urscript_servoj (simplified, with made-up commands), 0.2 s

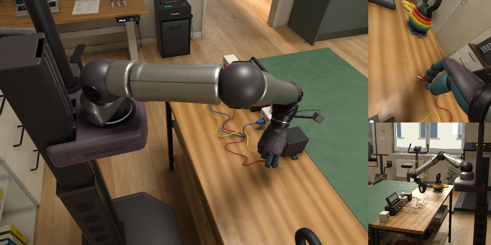R joints 35 78 51 75 102 -92 -13, 544 -162 83, 5 -4 -100, -70 -71 -1, 6, tips 15 35 124, 24 56 125, 6 56 125, -10 43 56, -22 42 51. Torso joints 830. Base. Camera 105 -589 816, 20 67 -71, 96 -28 1
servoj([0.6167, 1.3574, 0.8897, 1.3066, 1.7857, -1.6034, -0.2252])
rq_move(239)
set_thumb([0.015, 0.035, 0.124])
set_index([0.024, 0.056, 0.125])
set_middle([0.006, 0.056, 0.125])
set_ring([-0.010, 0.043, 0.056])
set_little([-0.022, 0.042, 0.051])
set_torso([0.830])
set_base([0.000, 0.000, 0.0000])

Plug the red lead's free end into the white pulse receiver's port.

rq_move(255)
set_thumb([0.016, 0.049, 0.119])
set_index([0.022, 0.048, 0.122])
set_middle([0.005, 0.049, 0.122])
set_base([0.000, 0.051, 0.0004])
